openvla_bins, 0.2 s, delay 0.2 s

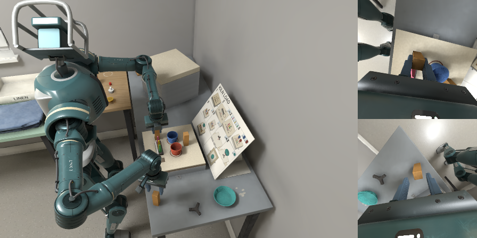R -99 299 1024, 1 72 69, -97 -17 19, 45. L -115 62 1274, -5 56 83, 97 -16 17, 25. Base. Camera 1038, 0 -73 -69

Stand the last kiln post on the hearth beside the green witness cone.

128 128 128 128 128 128 103 128 128 128 128 128 128 83 128 128 128
